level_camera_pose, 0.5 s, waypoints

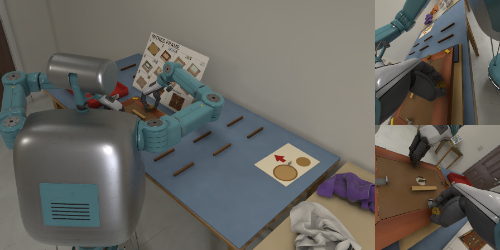R -166 925 1439, 1 100 0, -99 1 16, 16, tips 11 31 123, 24 60 125, 6 64 125. L -313 926 1307, 0 100 0, -99 0 15, 14, tips 17 -32 124, 24 -63 126, 5 -60 124. Base. Camera 973, 0 58 81, 100 0 0
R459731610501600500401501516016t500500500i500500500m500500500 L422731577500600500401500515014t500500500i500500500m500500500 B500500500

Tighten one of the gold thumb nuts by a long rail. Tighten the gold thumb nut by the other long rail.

R458732610500600500455500589000t511537483i497484494m499480491 L422732577500600499455501589000t498464482i496524489m501512494
